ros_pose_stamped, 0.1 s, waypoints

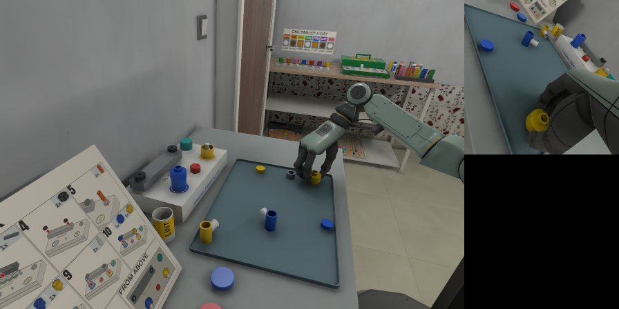R 409 -175 830, 0 0 -100, 87 49 0, 36, tips 19 27 149, 31 83 150, 8 83 149, -13 49 78. Base. Camera 581 572 1291, 10 -87 -49, -99 -13 4
pose: {position: {x: 0.4089, y: -0.1750, z: 0.8300}, orientation: {x: 0.507, y: 0.862, z: 0.002, w: 0.001}}
gripper: {position: 0.0362}
thumb: {thumb_x: 0.0190, thumb_y: 0.0275, thumb_z: 0.1487}
index: {index_x: 0.0308, index_y: 0.0826, index_z: 0.1498}
middle: {middle_x: 0.0077, middle_y: 0.0829, middle_z: 0.1493}
ring: {ring_x: -0.0134, ring_y: 0.0489, ring_z: 0.0784}
base: {forward: 0.0000, left: 0.0000, turn_left: 0.000}

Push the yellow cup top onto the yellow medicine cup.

pose: {position: {x: 0.4120, y: -0.1745, z: 0.8509}, orientation: {x: 0.502, y: 0.865, z: 0.001, w: 0.000}}
gripper: {position: 0.0212}
thumb: {thumb_x: 0.0195, thumb_y: 0.0336, thumb_z: 0.1478}
index: {index_x: 0.0304, index_y: 0.0796, index_z: 0.1490}
middle: {middle_x: 0.0077, middle_y: 0.0799, middle_z: 0.1493}
ring: {ring_x: -0.0134, ring_y: 0.0488, ring_z: 0.0752}
base: {forward: -0.0002, left: 0.0000, turn_left: 0.000}
